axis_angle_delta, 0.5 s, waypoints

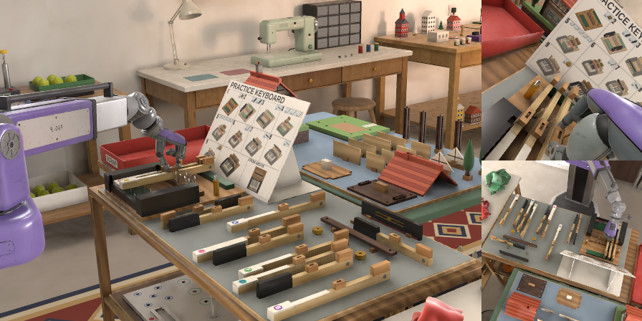R 607 450 85, 0 0 -100, 99 12 0, 3, tips 15 32 122, 15 67 123, 7 33 70, -8 29 64, -17 31 56. Base. Camera -21 -1326 714, 41 86 -31, 90 -44 -4

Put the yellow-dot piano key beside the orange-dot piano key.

position: 0.0 0.0 -1.2; rotation: 0.76 -0.56 -0.33 0.6; gripper: 0.0; thumb: 0.1 1.4 -0.4; index: 0.2 -1.1 -0.2; middle: 0.0 0.0 0.0; ring: 0.0 0.0 -0.2; little: 0.1 0.0 0.1
base: 0.0 0.0 0.0
